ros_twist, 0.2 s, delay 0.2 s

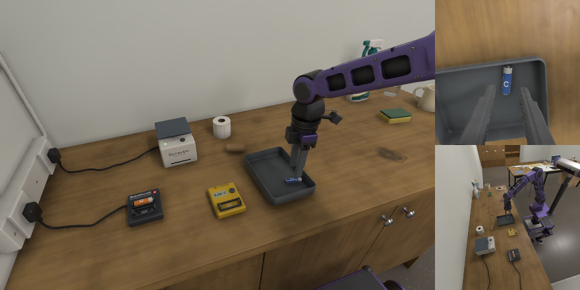R 473 106 65, 0 0 -100, -98 22 0, 32. Camera 59 453 532, 77 -22 -60, -31 -95 -5

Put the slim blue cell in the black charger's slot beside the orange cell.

twist: {linear: {x: -0.001, y: -0.002, z: -0.035}, angular: {x: 0.00, y: 0.00, z: 0.00}}
gripper: {position: 0.032}
